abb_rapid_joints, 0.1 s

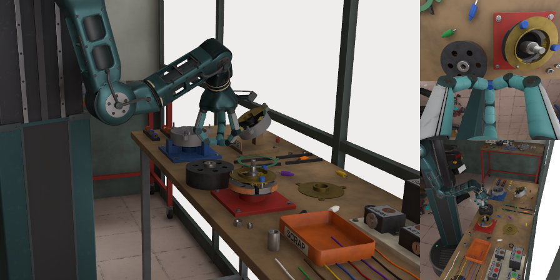R joints -76 6 110 29 -88 136, 115 370 124, 0 0 -100, 60 -80 0, 8, tips 0 -13 136, 12 7 136, -9 5 136. Torso joints 811. Base. Camera 1032 -524 480, -70 66 -26, 68 73 2
MoveAbsJ [-76.3,6.1,110.3,29.5,-88.2,136.2], vmax, fine, tool0;
g_MoveTo 8.5;
Set_thumb [0.0,-12.9,136.1];
Set_index [12.0,6.9,136.3];
Set_middle [-9.5,5.5,136.0];
Set_torso [811.1];
Set_base [0.0,0.0,0.0];

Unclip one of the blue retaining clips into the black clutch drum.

MoveAbsJ [-81.4,8.9,106.7,35.0,-93.6,126.0], vmax, fine, tool0;
g_MoveTo 12.7;
Set_thumb [0.0,7.5,118.0];
Set_index [-15.1,-9.1,105.7];
Set_middle [16.4,-9.4,105.8];
